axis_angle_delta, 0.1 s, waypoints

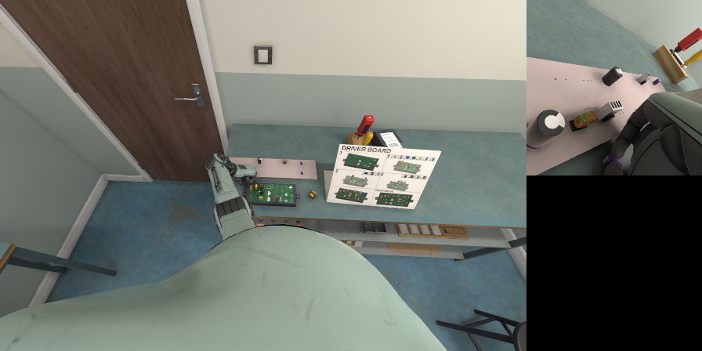R 620 222 3, -12 -13 -98, 69 -73 2, 0, tips 22 42 129, 25 69 131, 8 53 79, -13 50 70. Base. Camera 97 16 936, 52 12 -84, 23 -97 0

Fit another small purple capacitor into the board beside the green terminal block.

position: 0.0 0.0 0.5; rotation: -0.26 0.86 0.45 0.1; thumb: 0.0 0.3 -0.1; index: 0.0 -0.3 -0.1; middle: 0.0 0.0 0.0; ring: 0.0 0.0 0.0
base: 0.0 0.0 0.0
